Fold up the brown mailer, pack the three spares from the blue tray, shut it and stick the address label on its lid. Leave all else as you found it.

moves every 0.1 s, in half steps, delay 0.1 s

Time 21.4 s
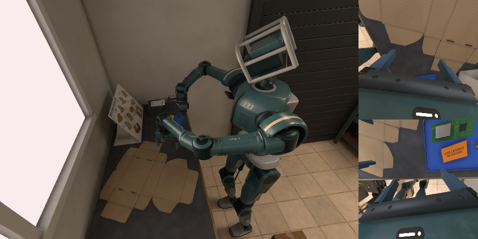C540 R489695481490597477479521596110e535640557 L467707438500600500404500529110e514646379

R502504499500502500500
hold
R500500500
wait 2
R500506494500500500460e493494496 L500512500500500500460
R501514488500500500460 L500524500502500500460
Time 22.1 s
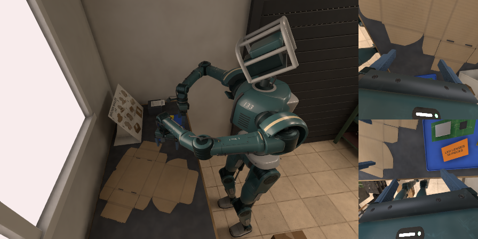C540 R489695481490597477481521596110e534640557 L467708438500600500404500529109e514646379

R502516484500500500460 L500530500502500499460
R504518484500500498460 L500530498500500500460
R502518484500500500460 L500530500500500500460
R500518485500500500460 L500530500500500500460
R502518484500500500460 L500528500500500500460
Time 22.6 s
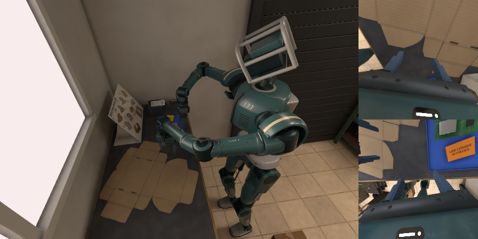C540 R490700477490597477481520596066e531642554 L467715438500600500404500528065e514651380

R502518484500500500460 L500528500500500500460
R502516484498500500460 L500528500500500500460
R501516486500500500460 L500530500500500500460
R501518486500500500466 L500530500500500500467
R501516486 L500528500
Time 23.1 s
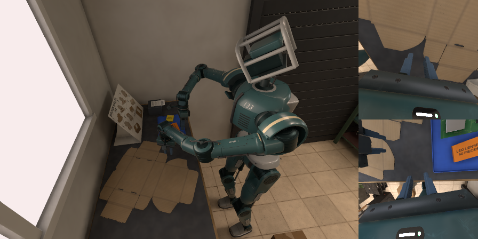C540 R490704473490597477481520596021e528644552 L467723438500600500404500528020e516655382

R501510490
L500506500
hold
hold
L497528495
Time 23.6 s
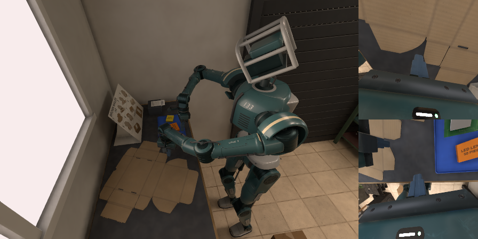C540 R490706471490597477481521596000e527645551 L468726438500600500404500528000e516656383

L494554492e509520515
L497554495
L498532500
L500514500
hold
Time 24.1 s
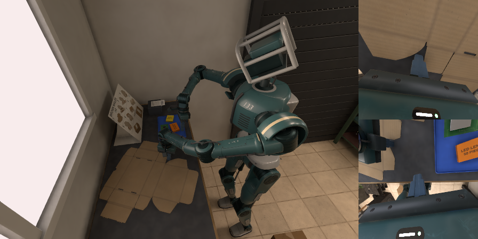C540 R491706471490597477481521596000e527645551 L467735437500600500404500528000e517660386

hold
L497508495
L492502490
L490500483
L488500481
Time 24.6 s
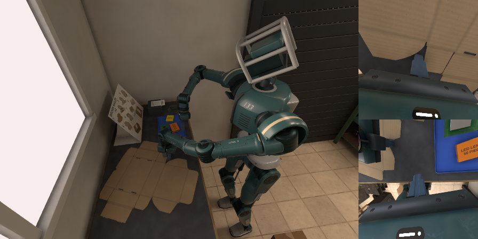C540 R490706471490597477481521596000e527645551 L466735437500600500404500529000e517660385

L492500483
L495500486
hold
L499500496500500500510
L499500498500500500508
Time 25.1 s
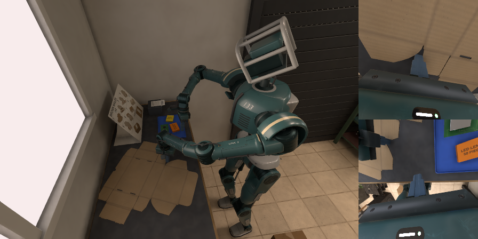C540 R490706471490597477481521596000e527645551 L465735433500600500404500528000e517660383

hold
hold
hold
hold
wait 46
L513502481500508500500
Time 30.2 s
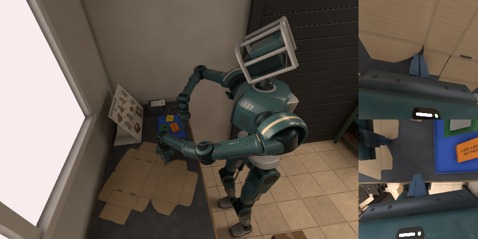C540 R490706471490597477481521596000e527645551 L464735433500600500404500528001e517660383

L529502460500518500500
L543502437500526500500
L550502426500534500500e505492398
L553502422499542498500e513488400
L553502422499546498500e520488406
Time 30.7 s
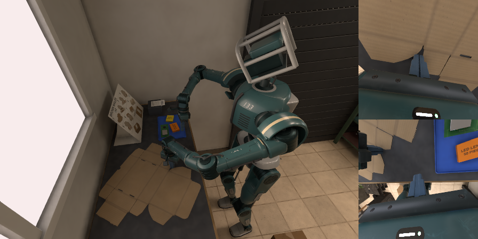C540 R490706471490597477481521596000e527645551 L475734417500600500415499552001e518658360

L549502428500548498500e520490419
L542502432500548498500
L534504440499548498500
L527504443498550500500
L520502445498550500500
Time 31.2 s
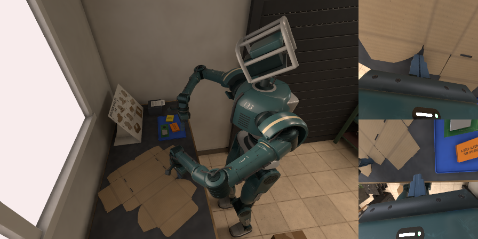C540 R490706471490597477481521596000e527645551 L485734402500600501442499582001e523656344

L514502444499548498500
L509502447500548498500
L505502448500550498500e517484467
L499504446498550500500e516482471
L496504443498550500500e518486471
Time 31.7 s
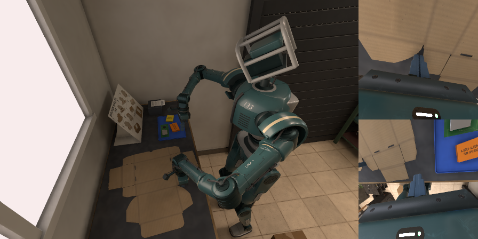C540 R490706471490597477481521596000e527645551 L488734389500600501484499599002e529653333

L492504440498550500500e517488473
L489502437500548500500
L487502439500548500500
L487502439498550500500
L486504443498550500500
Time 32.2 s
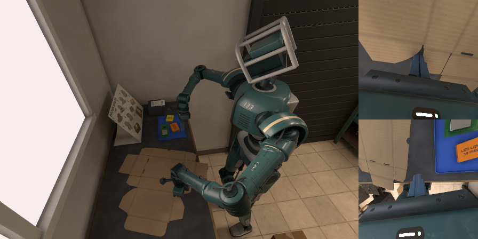C540 R490706471490597477481521596000e527645551 L485734372501600500534500594002e534649324

R501502496 L486502443500550500500
R504510474 L485502445500550500500
R508522444 L483502454500550500500
R513532417 L480502466498550500500e498494501
R517538401 L477502478500550502500e493490504
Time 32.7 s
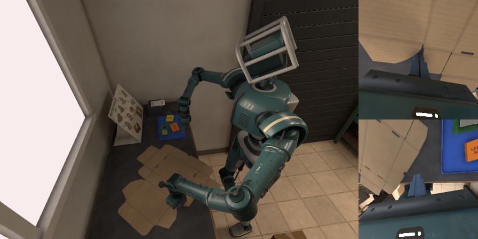C540 R492710461491597477481521596000e520649544 L481734360501600500572500569002e537648321

R519540393 L475502492500550500500e486500513
R519542391 L471502507500550500500e483502518
R517542393 L473502526500550500500
R517542393e459538399 L471502542501548502500
R519542393 L476502548500542500500
